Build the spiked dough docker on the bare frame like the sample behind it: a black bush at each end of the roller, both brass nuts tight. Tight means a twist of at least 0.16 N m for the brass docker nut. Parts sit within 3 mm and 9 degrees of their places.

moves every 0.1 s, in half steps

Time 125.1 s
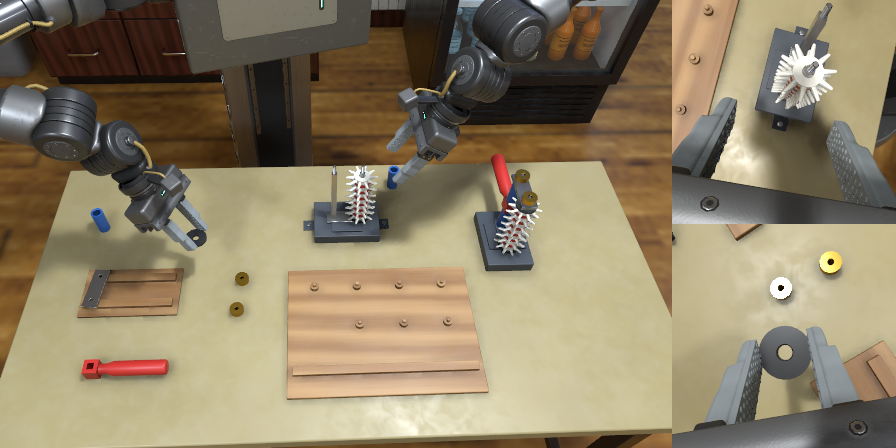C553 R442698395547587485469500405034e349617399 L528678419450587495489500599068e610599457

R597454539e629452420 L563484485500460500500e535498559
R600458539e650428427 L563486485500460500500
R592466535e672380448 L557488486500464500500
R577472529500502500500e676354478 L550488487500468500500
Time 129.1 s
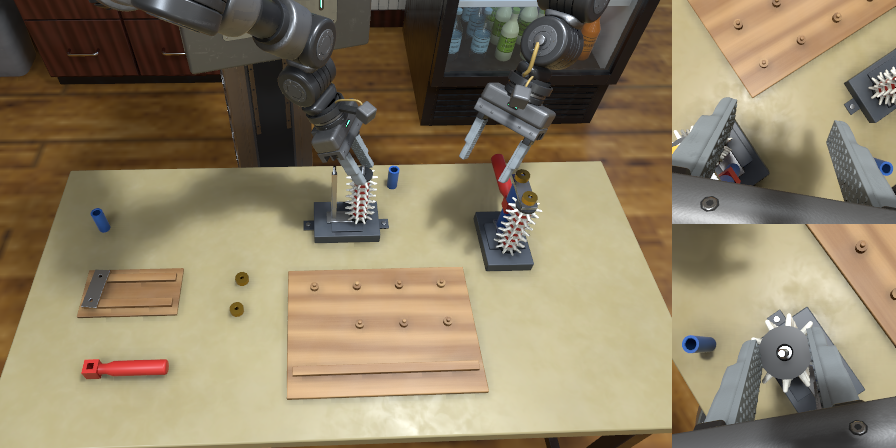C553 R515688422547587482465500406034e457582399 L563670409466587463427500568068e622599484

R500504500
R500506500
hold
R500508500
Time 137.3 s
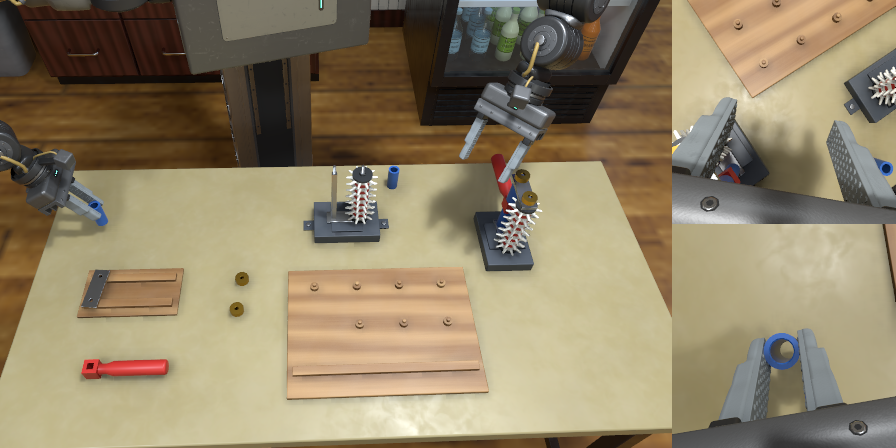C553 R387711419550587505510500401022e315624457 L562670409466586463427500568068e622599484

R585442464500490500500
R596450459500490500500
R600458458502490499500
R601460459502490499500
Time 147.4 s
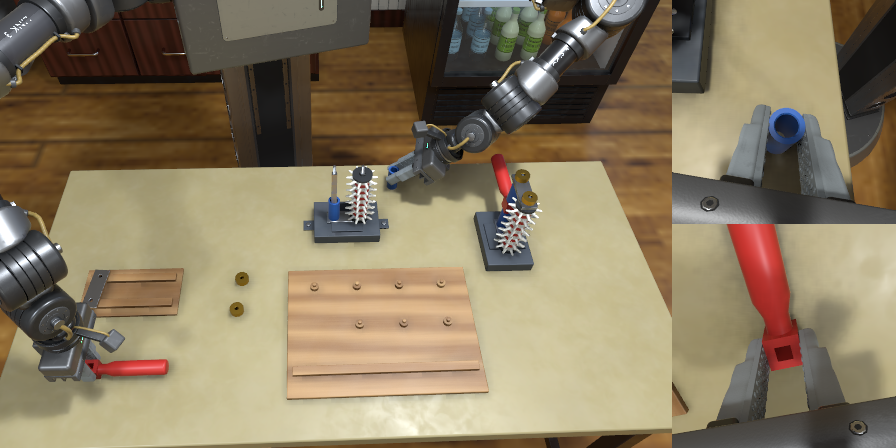C553 R398723343500600500503500400023e369620386 L530719450430571511516501599021e620632473

hold
hold
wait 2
R501474502
R503450505500504500500
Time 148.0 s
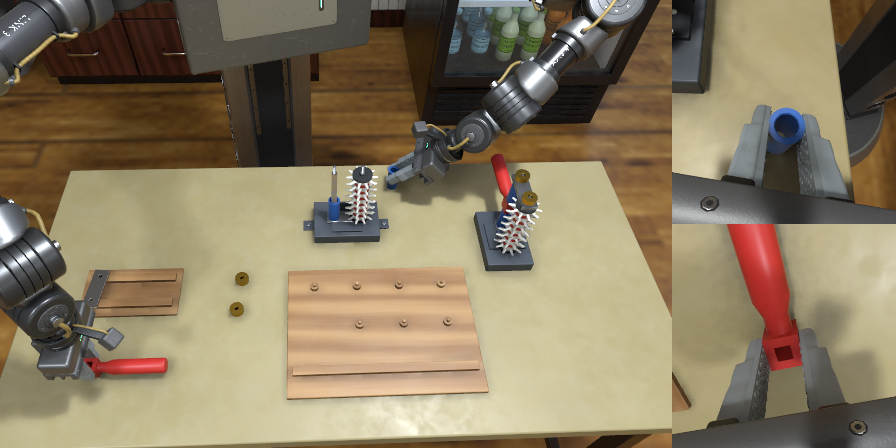C553 R398720343500600500503500400023e369619386 L530719450430571511516500599021e620633473

R512442521500516500500
R522454541502528499500
R530464549500538500500
R533472553500540500500
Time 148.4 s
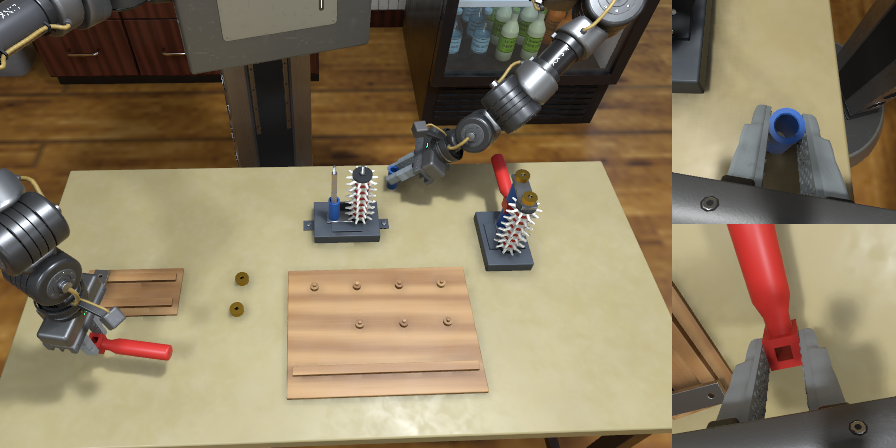C553 R403711351500600499482499402023e365614388 L530719450430571511516501599021e620632473

R537474552502542499500
R537476552502542499500
R538476554502542499500
R541476554500540500500
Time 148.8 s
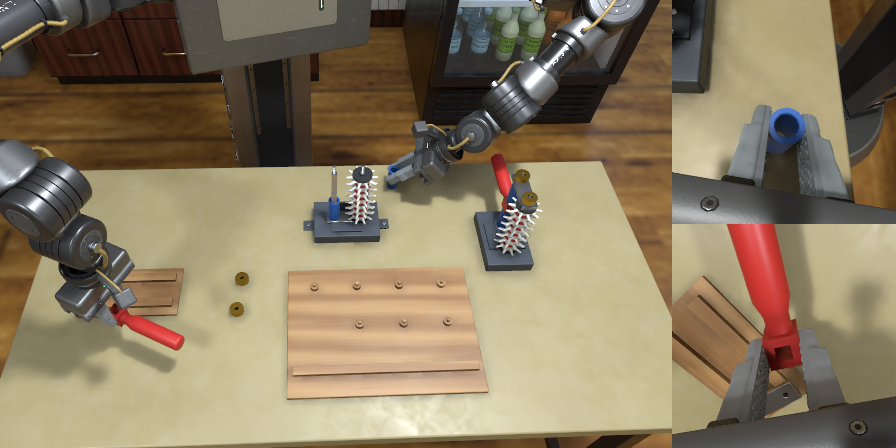C553 R411706362500600500454500411023e363612389 L530719450430571511516501599021e620632473

R543478553500540500500
R544478552500542500500e517486493
R544478552502542499500
R548478549502542499500e526476489
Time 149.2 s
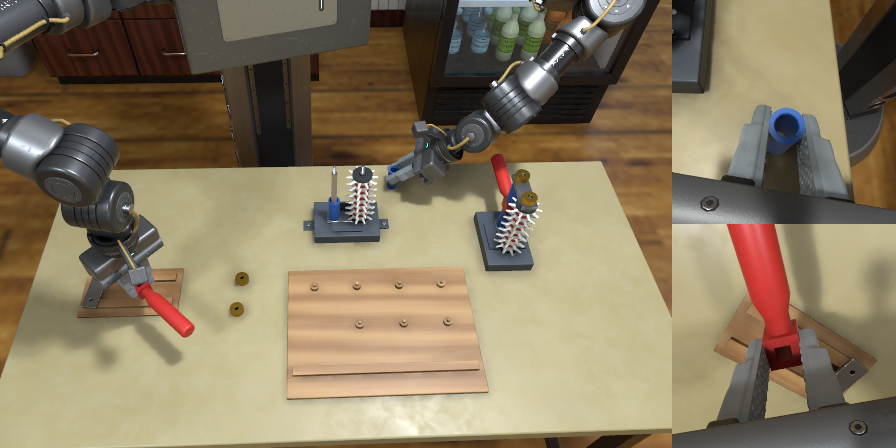C553 R420702372500600500431500428023e366610388 L530719450430571511516501599021e620633473

R549478548502542499500e540470486
R549480548500542500500e541472485
R549480548500542500500
R550480546502542499500
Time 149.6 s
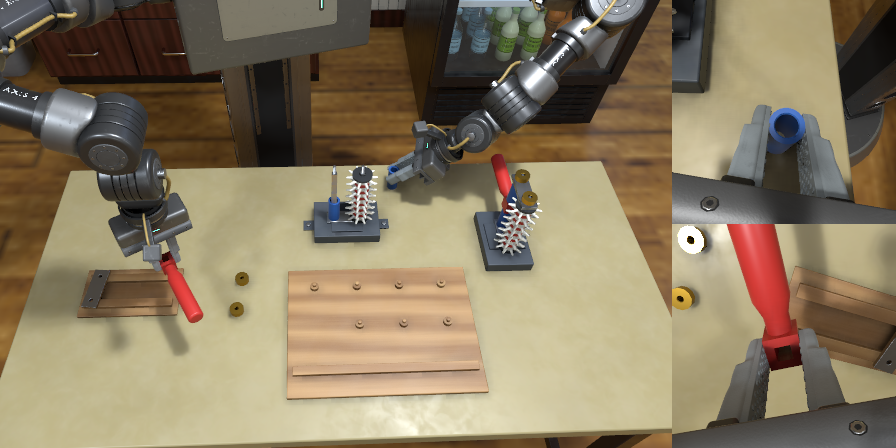C553 R430698382500600499413500451023e373605385 L530719450430571511516501599021e620632473

R549480544502540499500
R551480544500542500500e557470486
R553480543500542500500e566456489
R554478540500542500500
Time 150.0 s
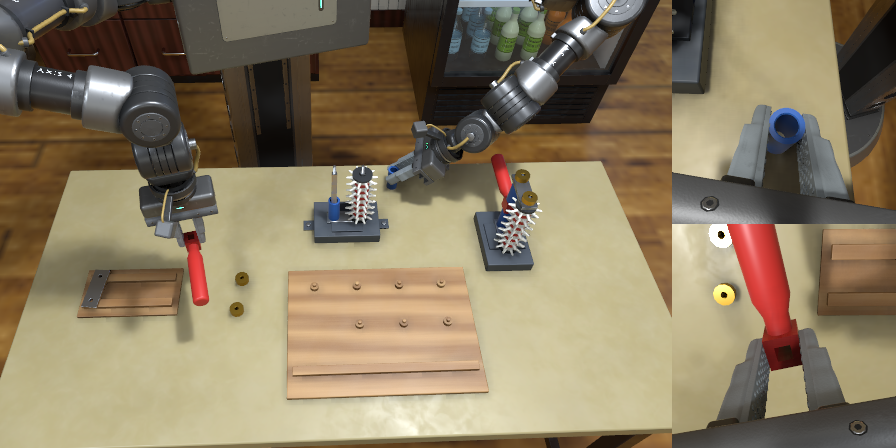C553 R440694390500600500402500478023e385600382 L530719450430571511516500599021e620633473

R554478540500540500500
R552480539502540499500
R553482536502542499500
R553482533500542500500
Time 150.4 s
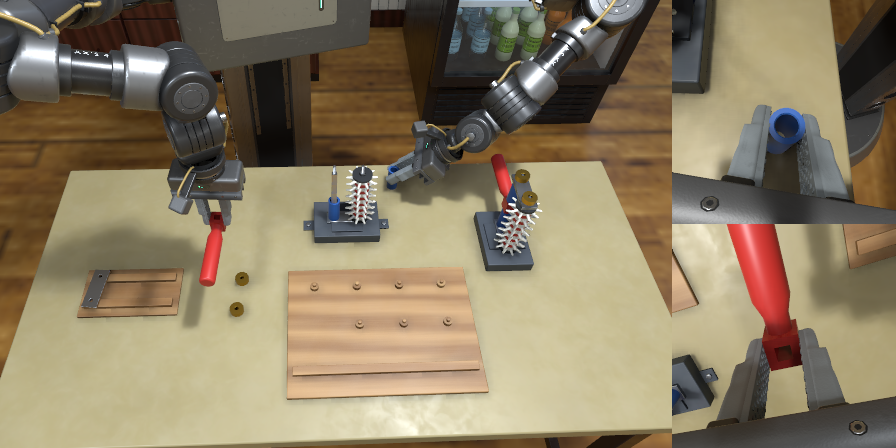C553 R451690398500600500400500507023e397596381 L530719450430571511516501599021e620633473

R553480533500542500500
R553480533500542500500
R552482532500542500500
R553482529500540500500e562478507
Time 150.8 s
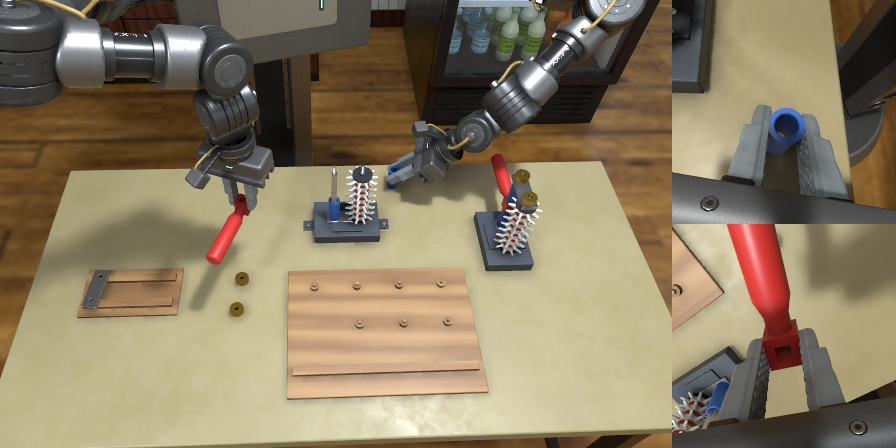C553 R462686404500600500407500536023e410593381 L530719450430571511516501599021e620633473

R551480527502540499500
R551480527500542500500
R550482526500542500500
R552482524500542500500
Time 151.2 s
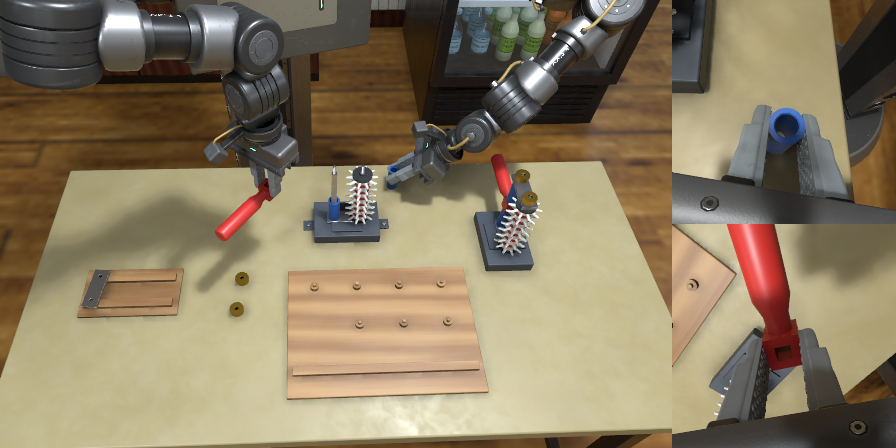C553 R473682409500600500421500561023e422589383 L530719450430571511516501599021e620633473

R548482522500540500500
R548482522500540500500
R547484521500542500500
R547484521500542500500
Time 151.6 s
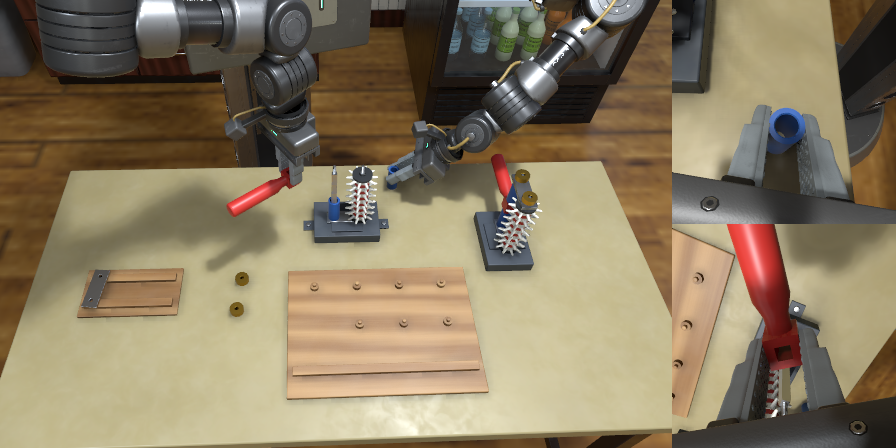C553 R482679414500600500442500581023e432587386 L530719450430571511516501599021e620633473

R544484520499542498500
R544482520499540498500e540486518
R541484520500540500500e538486519
R542486517500542500500
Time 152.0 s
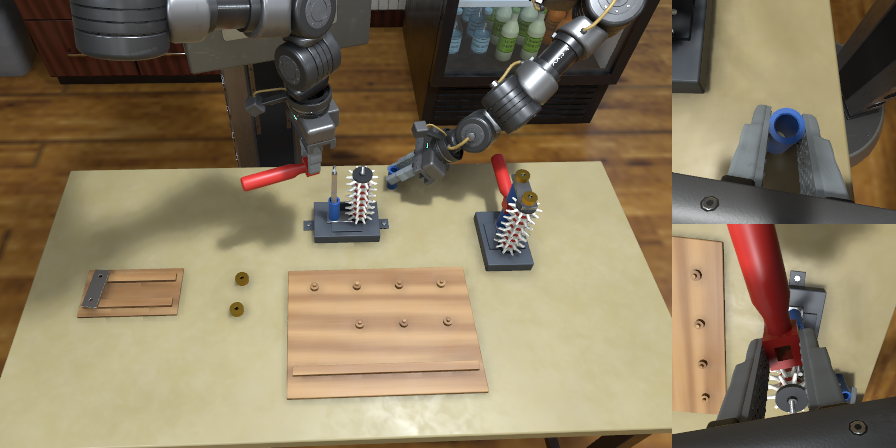C553 R491676418500600500468500595023e440585389 L530719450430571511516501599021e620632473

R540488518500542500500e537488520
R538490519500540500500e536476526
R536500519500532500500e536482526
R528510519500524500500e533498518
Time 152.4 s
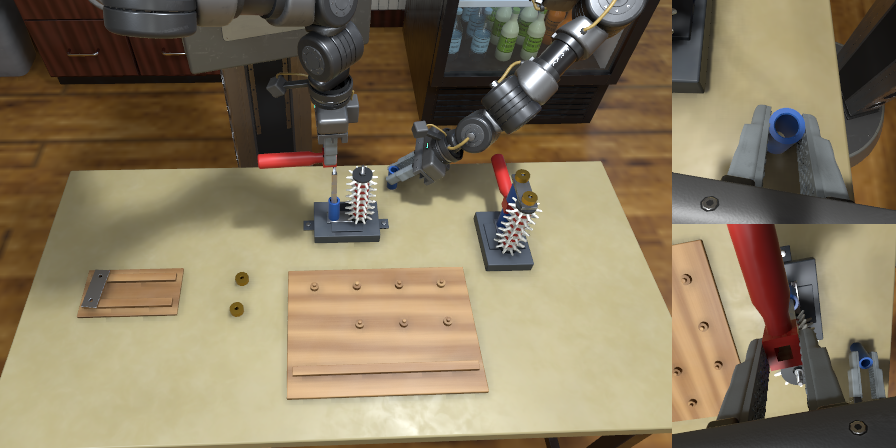C553 R499675421500600500493500600023e448582394 L530719450430571511516501599021e620632473

R518514512
R506512505
R500506500502502499500
hold
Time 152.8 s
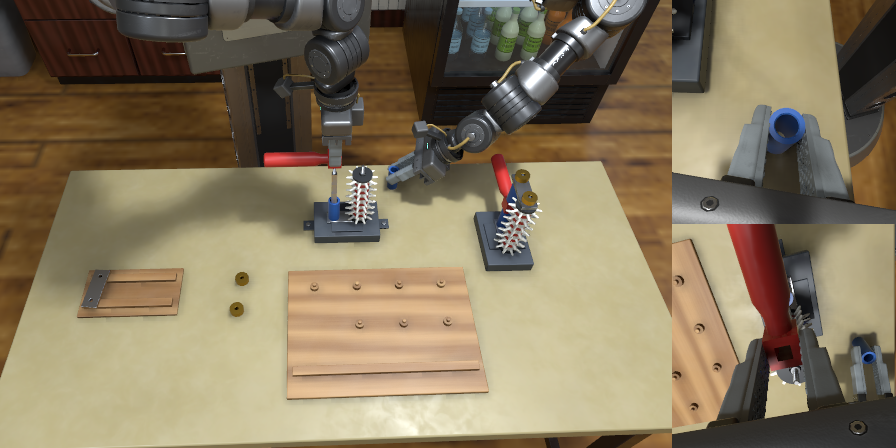C553 R500677422500600500497500600023e451583395 L530719450430571511516501599021e620632473

R500500500500500500500
hold
hold
R500510500
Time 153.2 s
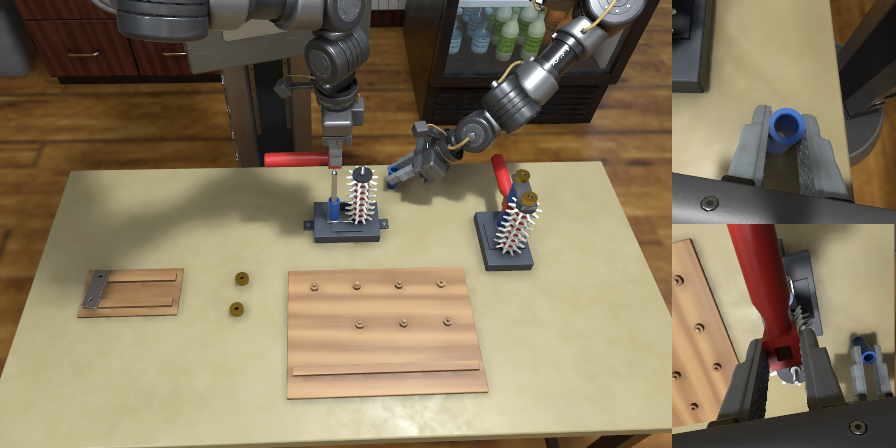C553 R500677422500600500497500600023e451583395 L531719450430571511516501599021e620632473

R498520501
R498528501
R499528498
R500524500
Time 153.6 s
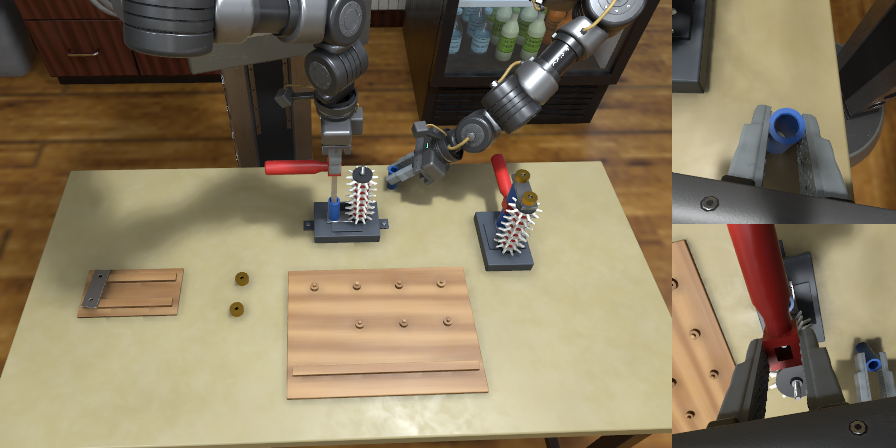C553 R500683422500600500497500600023e452587394 L530719450430571511516501599021e620632473

R500516500
hold
hold
R498500501
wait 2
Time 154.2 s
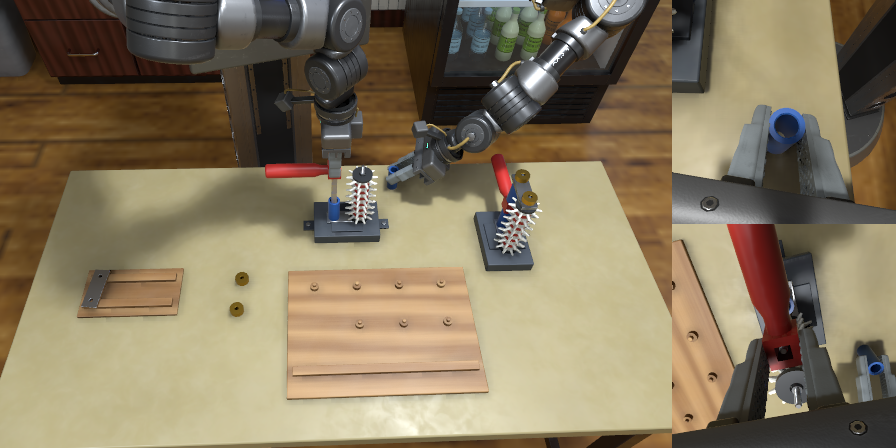C553 R500684422500600500497500600023e453589394 L530719450430571511516501599021e620632473

R500534500
R500568500
R500586500
R500578500
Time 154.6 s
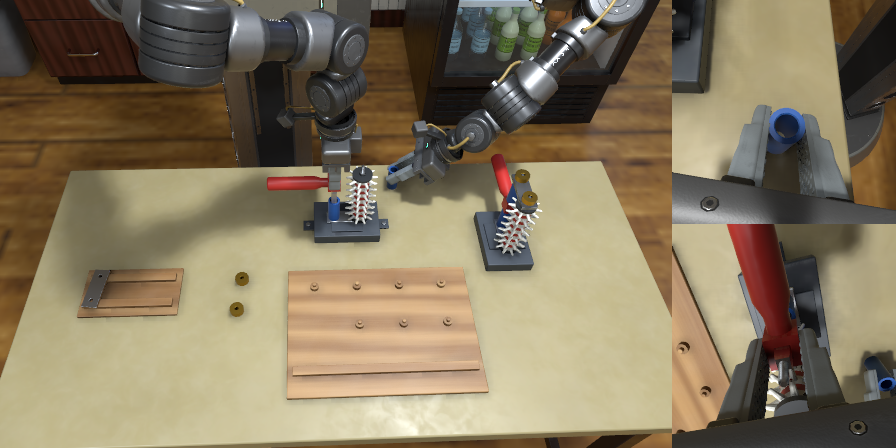C553 R500695422500600500496500600023e455598392 L530719450430571511516501599021e620632473

R498554501
R498528501499500498515e504516499
R500508500500500500510
hold
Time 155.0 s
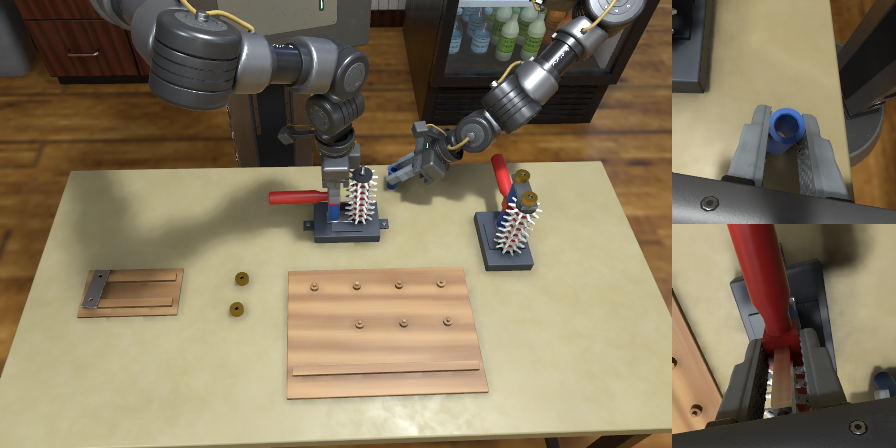C553 R500703423500600500496500600032e457603392 L530719450430571511516501599021e620633473

R500500500
hold
hold
hold
hold
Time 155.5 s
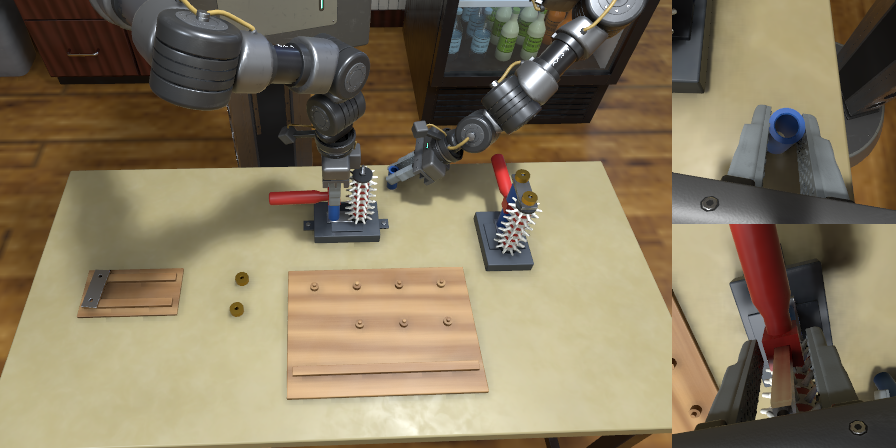C553 R500703423500600500496500600033e457603392 L530719450430571511516501599021e620633473

R500474500 L500474500
R500444500 L500446500
R500410500 L496414498
R492400499 L489396495e509440513
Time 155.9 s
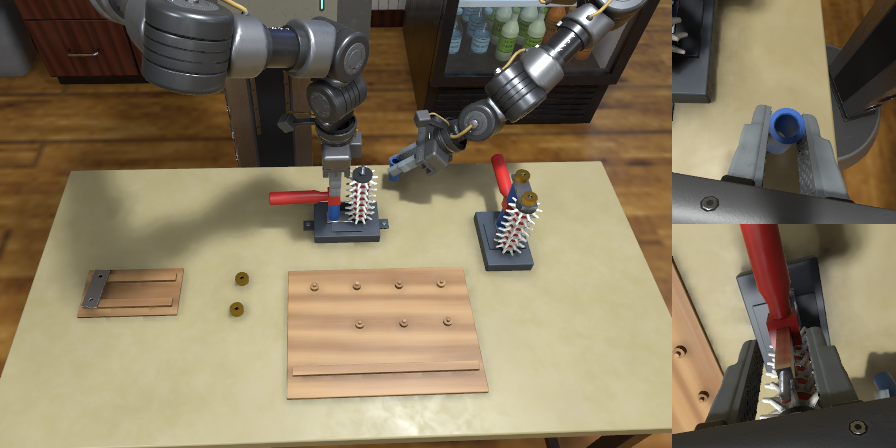C553 R501693422500600500497500600033e455596393 L530710450430571511516501599020e622627475

R462420485500490500500 L478390484502498499500e502436496
R427458474500476500508 L465396468502496499500e491440477
R402492462500466500500 L447406454501496502500e480444455
R391514458500460500500 L436418445501496502500e471452439
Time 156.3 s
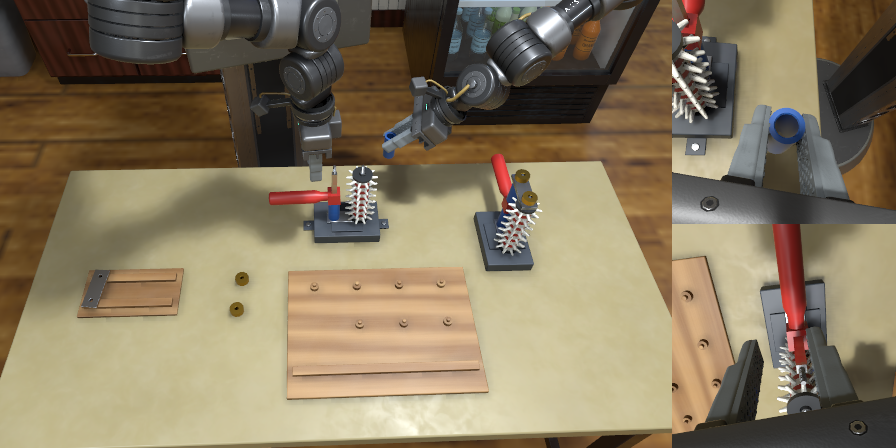C553 R489682418500600500483500599033e441587389 L524689445430571510514500599020e620615472

R389526459500458500500 L429426438
R392528459500458500500 L426432435500496500500
R392530459501460502500e394516475 L423438434
R392530459500460503500e393520481 L423448434498496501500
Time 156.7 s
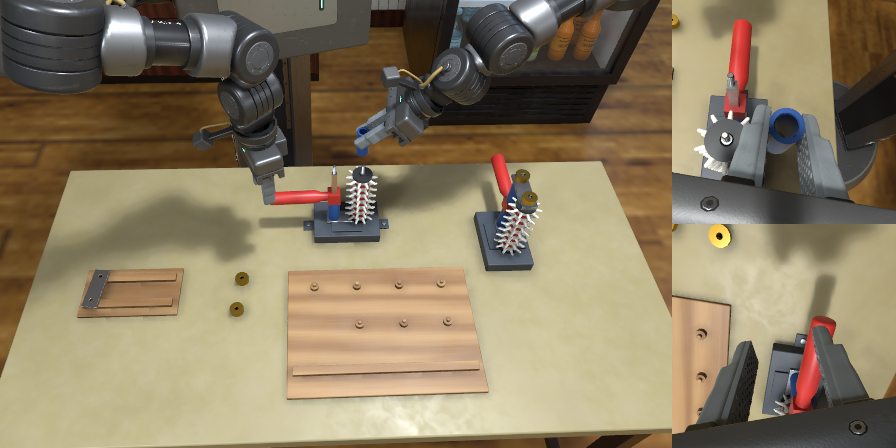C553 R466688410500600500455500589041e419590383 L509675432430571508512500599020e611606456

R393532461498458501500e389526486 L434472442498496501500
R393532461500458500500 L449496456
R395532460500460500500 L473510475
R393534461500460500500 L490512490
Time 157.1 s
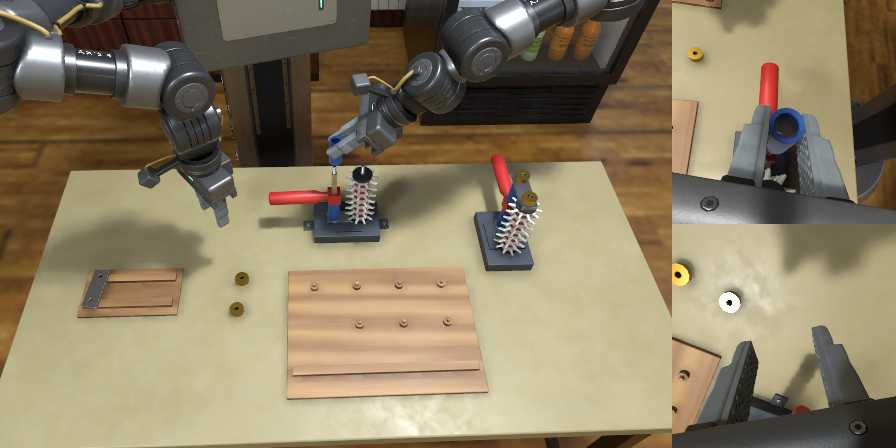C553 R445694402501600500432500573041e395596381 L498672423430571507510500599020e602605445

R396534461498458501500 L500508500
R396534461498458501500e383532529
R394536462498458501500e385528538
R393536461500458500500
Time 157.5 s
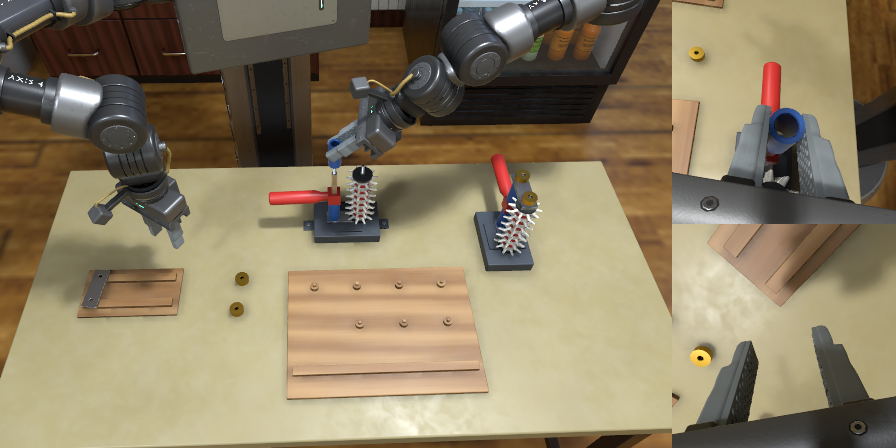C553 R423702394500600500414500550041e370604387 L498673422430571507510500600020e602606445

R395538460500458500500
R398540460498458501500
R399544462498458501500e412544556
R403544464498460501500
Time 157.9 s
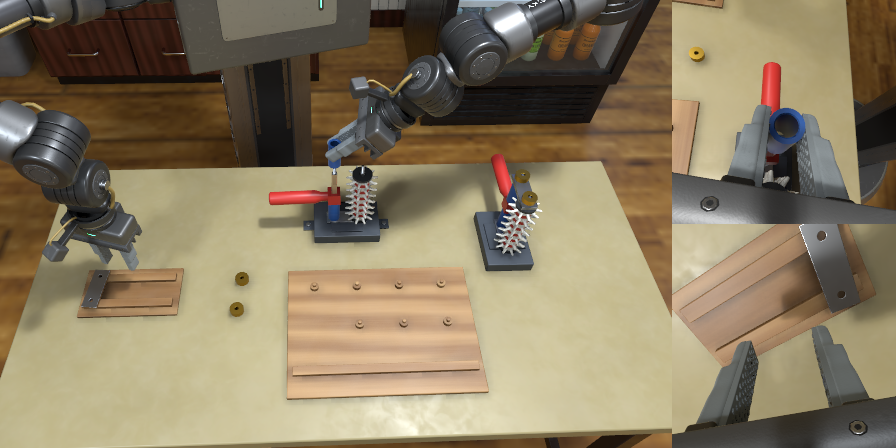C553 R402710386500600500403500523041e350612398 L498673422430571507510500600020e602606445

R423546471498470501500
R449542480498480501500
R476526490e488524511
Re490512507
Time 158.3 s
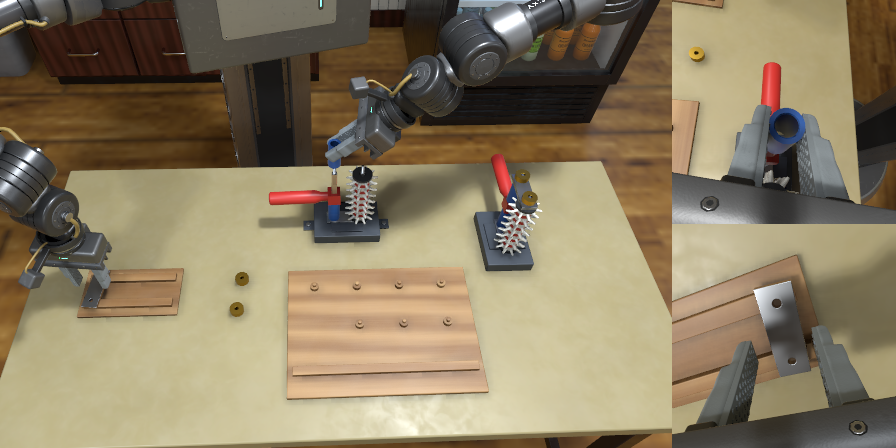C553 R390718382500600500400500508041e343617404 L498673422430571507510500600020e602606445

R500500500
hold
hold
hold
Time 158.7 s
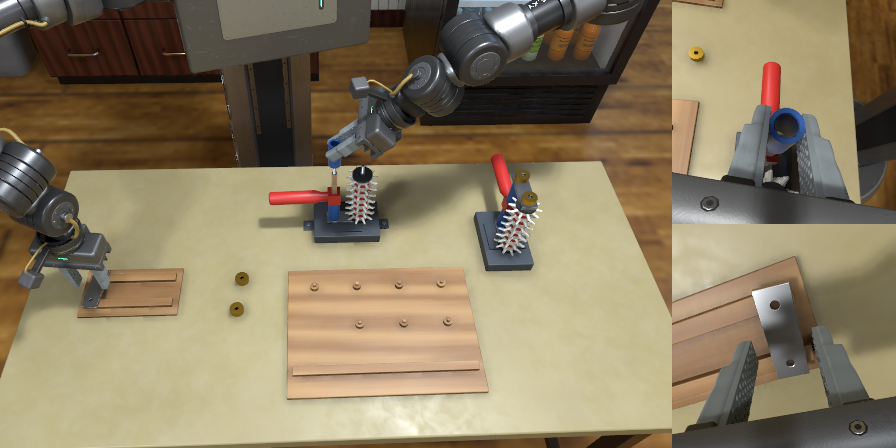C553 R390718382500600500400500508041e343618404 L498673423430571507510500600020e602606445

hold
R503498500
hold
hold
hold
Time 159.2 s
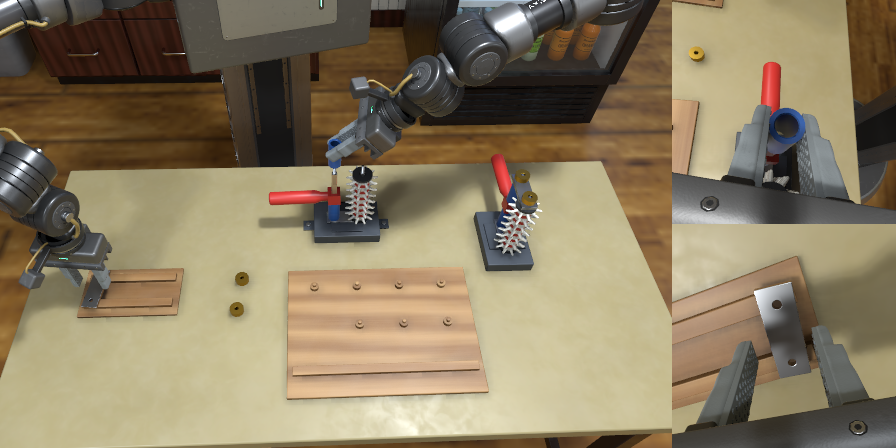C553 R391718382500600500400500508041e343618404 L498673422430571507510500600020e602606445

R501516502 L500510500
R501530502500498500500 L500522500
R500534503 L500530500
R500526500 L502530499
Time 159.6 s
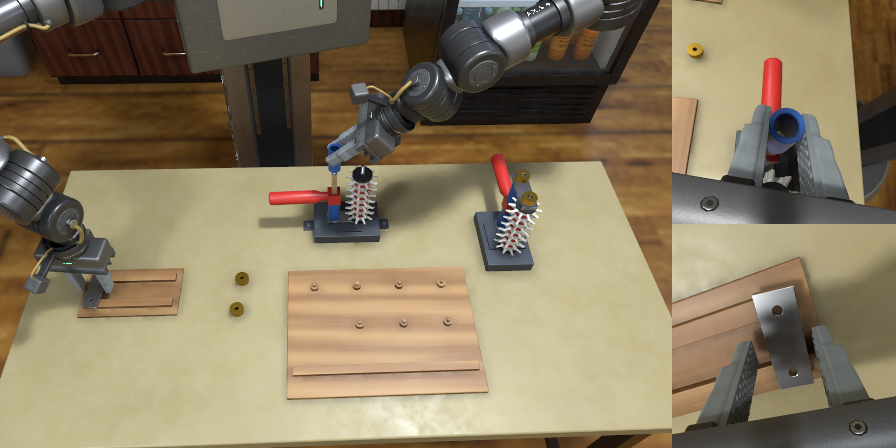C553 R391722382500600500400500507041e344620403 L498677422430571507510500599020e602608445

R500514500 L500524500
R500504500 L500514500
L500506500
hold
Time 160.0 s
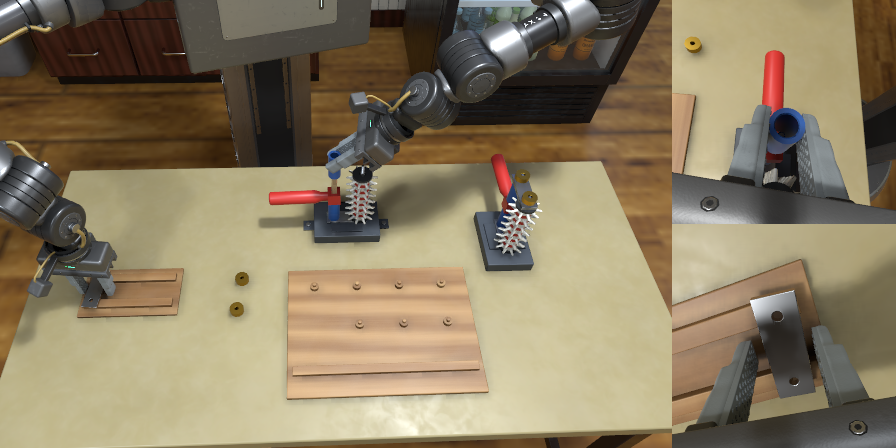C553 R391724382500600500400500507041e344621402 L498680422430571507510500600020e601611444

hold
R500500500500500500460
hold
hold
hold
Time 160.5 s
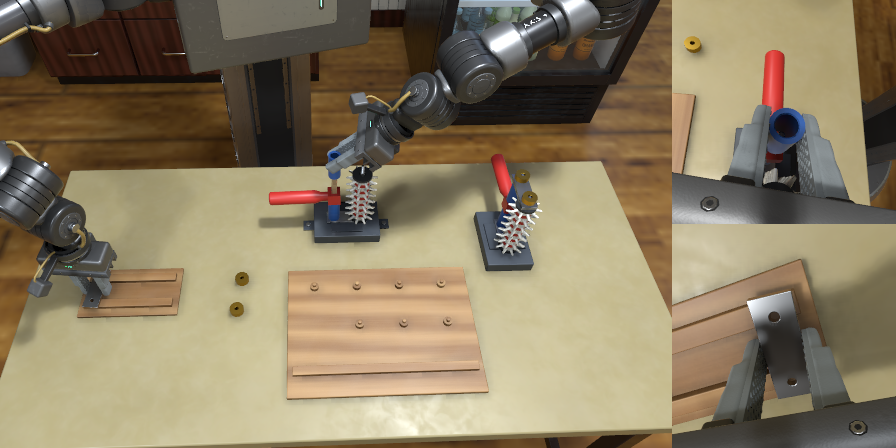C553 R391724382500600500400500507027e344621402 L498680422430571507510500600020e601611444

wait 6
R498500501
hold
hold
hold
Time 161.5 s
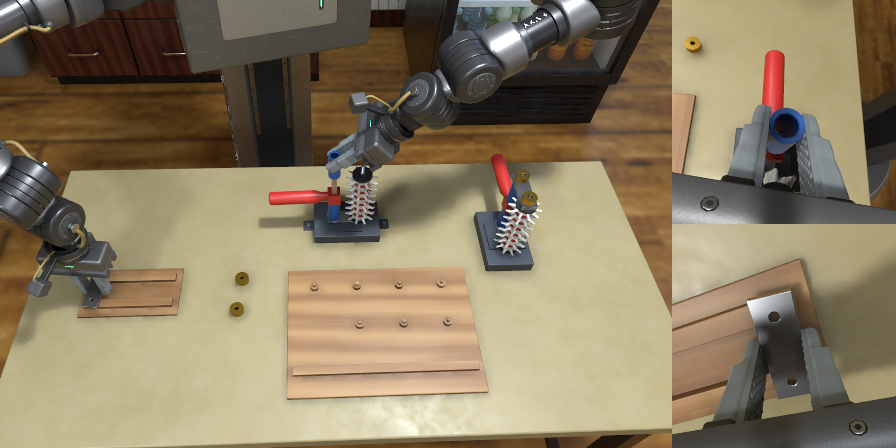C553 R391724382500600500400500507027e344621403 L498680422430571507510500600020e601611444

L501522502
L501542502e495522493
L500554500
L500550500
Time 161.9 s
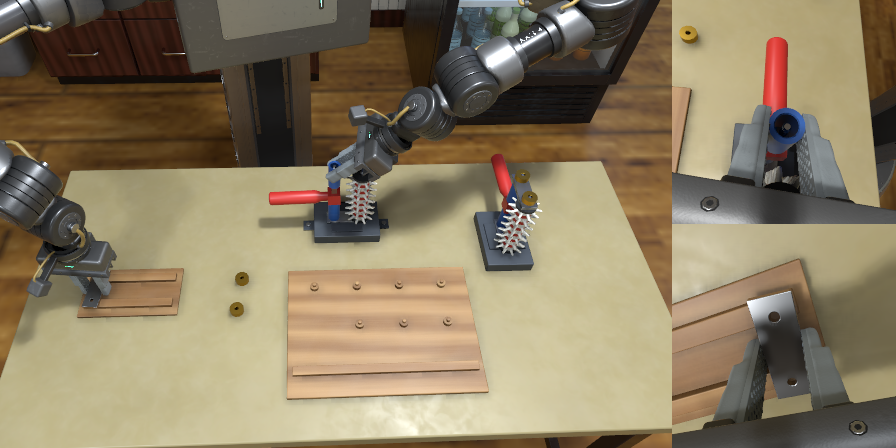C553 R391724382500600500400500507027e344621403 L498688422430571507510500599020e601615443

L500538500
L500520500500500500514
L500508500500500500512
hold
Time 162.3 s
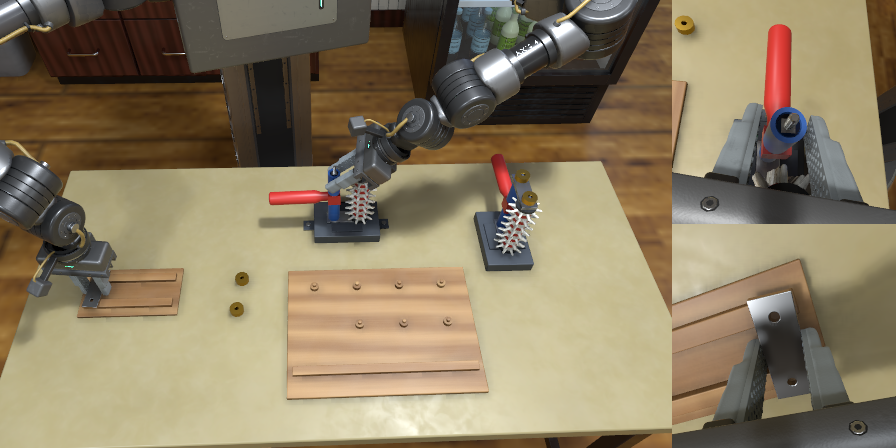C553 R391724382500600500400500507027e344621403 L498692422429571507510500599032e600619442

hold
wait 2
R500478500 L500474500
R507454503500502500500 L500448500500498500500
R534436513500512500500 L504418499499494498500
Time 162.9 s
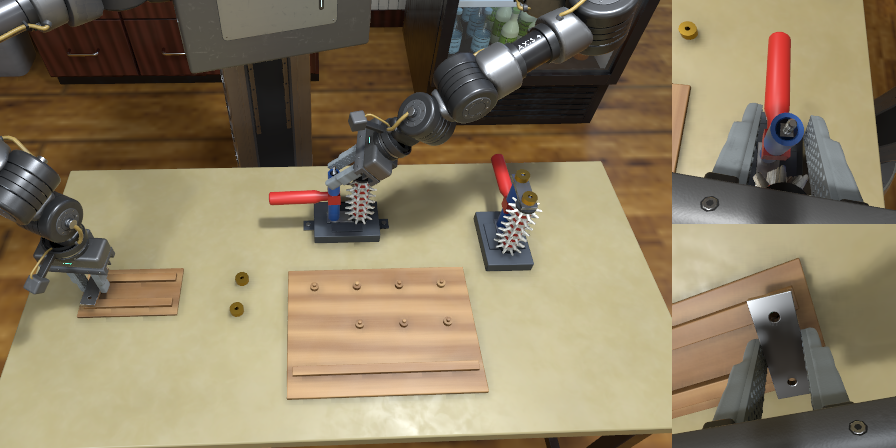C553 R391720382500600500400500507027e343619403 L498688422429571507509500600032e601616443

R565434525502524499500 L510406497500490497500
R588438530500534500500e556464455 L530410483501478494500e521422536
R598446533501536502500e574462445 L549432470501468492500e524434544
R599454535501536502500e587466443 L568456461502462489500
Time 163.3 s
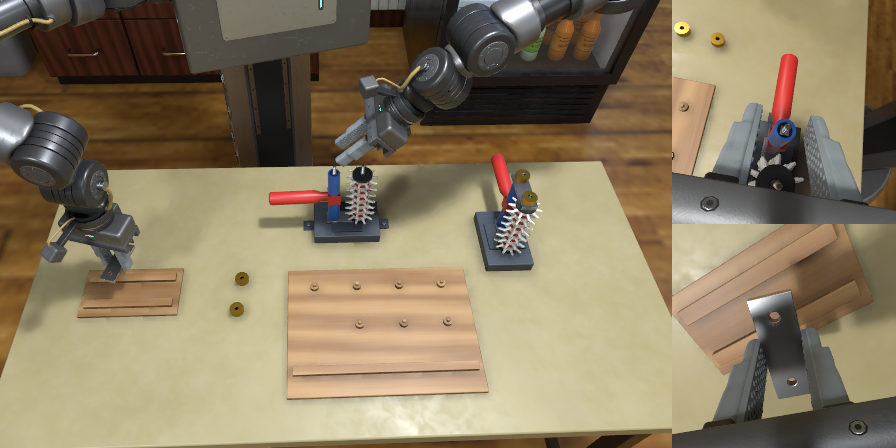C553 R406708387500600499404500528027e353613396 L504671419432573497495500600032e605602450

R602454535502538499500e590466448 L576472455502462489500
R600456537502538499500 L579488453502462489500
R599458535502538499500 L579496453502462489500
R600460537502538499500 L581502452503460488500
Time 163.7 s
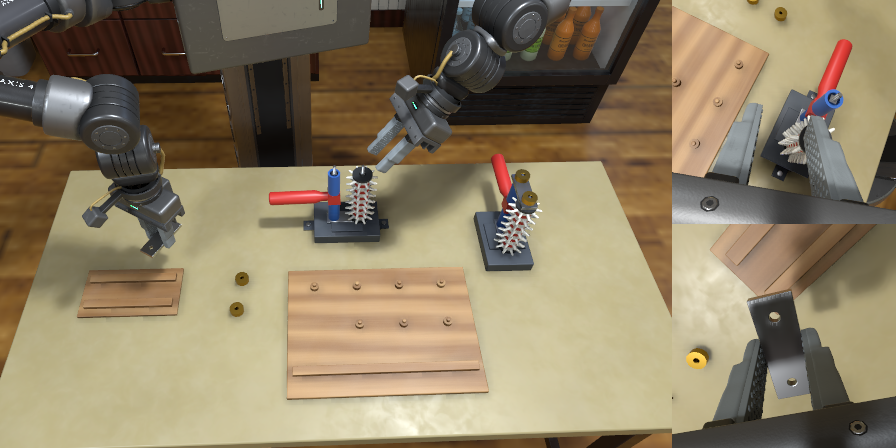C553 R426699394500600500414500551027e372606386 L519667410441578481469500595032e610597458

R603460537500538500500 L582504449505460489500
R602460535500536500500e620456478 L578508451505462489500
R600460537500536500500e619452488 L581508452505462489500
R600460537502538499500 L581508452506460491500
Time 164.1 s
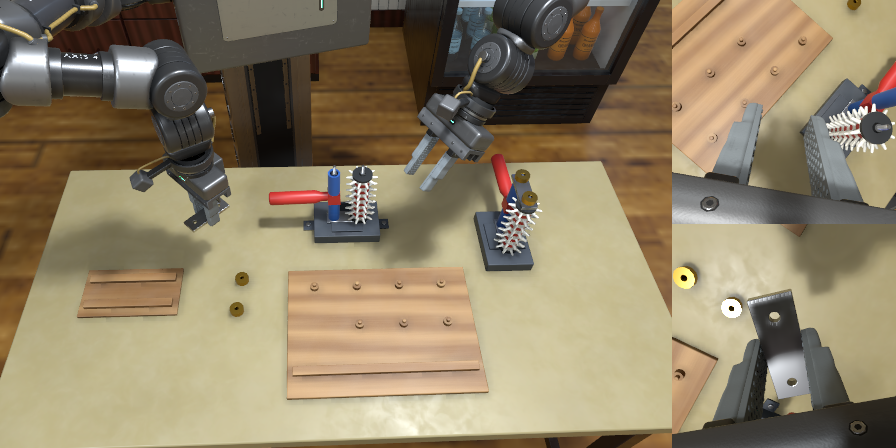C553 R447691402500600499430500572027e396597381 L536668400454583469444500583032e612596462

R603462537502538499500 L578506454506462491500
R602464535502538499500 L569506458505472494500e500492503
R602464535500538500500 L557506466504480495500e498492501
R603466537500536500500 L533504481
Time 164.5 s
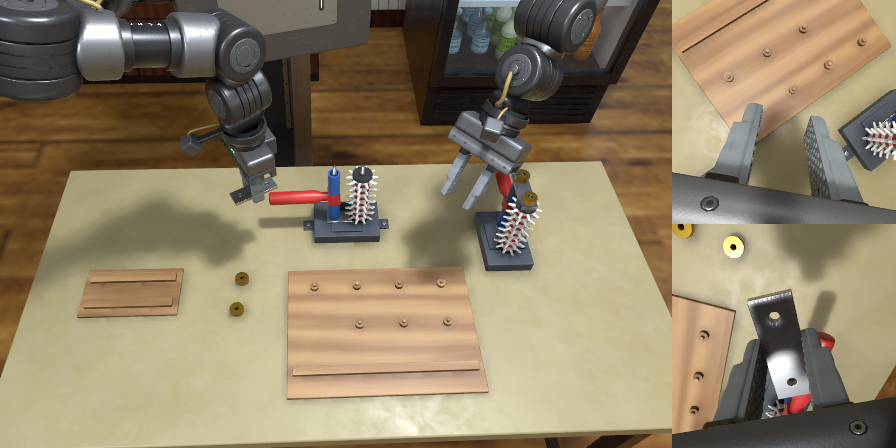C553 R468683409500600500452500588027e419591382 L550670391464586464428499570032e613595463

R604468539500536500500
R603470537499536498500
R603474537499538498500e594478539
R604480539502538499500e596468552
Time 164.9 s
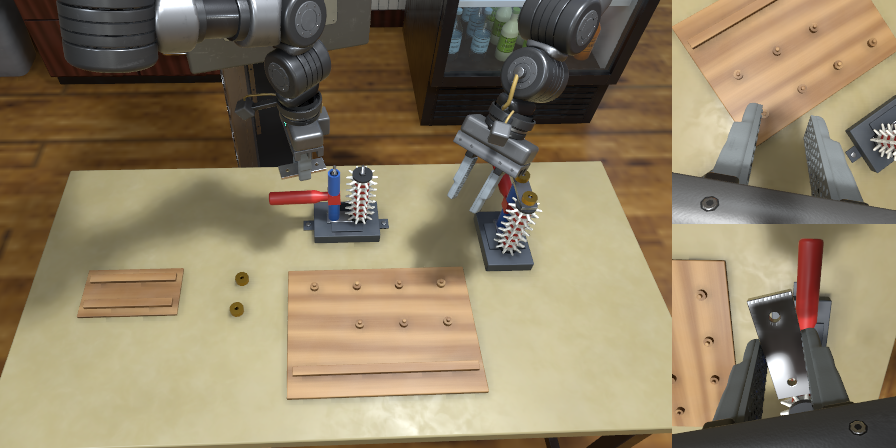C553 R489677416500600500476500597027e439586389 L551670390465586463427500569032e613595463

R600490537502534499500e589474552 L500500500
R583512529499528498500
R557530521499520498500
R529532509
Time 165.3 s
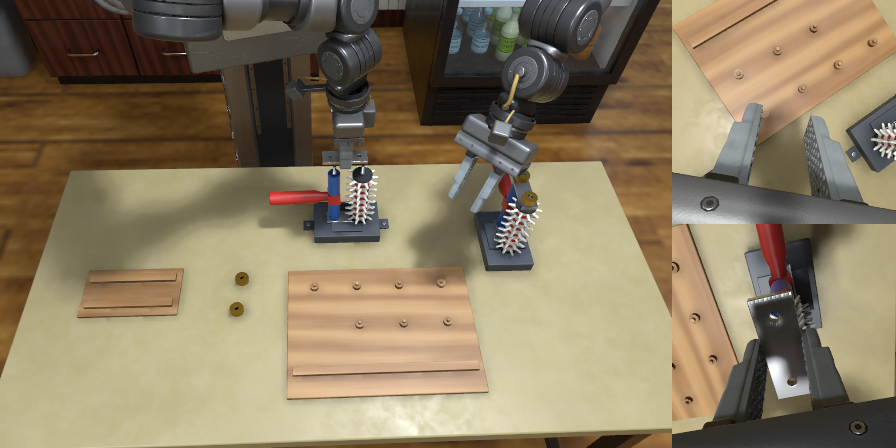C553 R506679423499600500496500600027e455586397 L552670391465586463427500569032e613595463

R507520500
hold
R498502501
hold
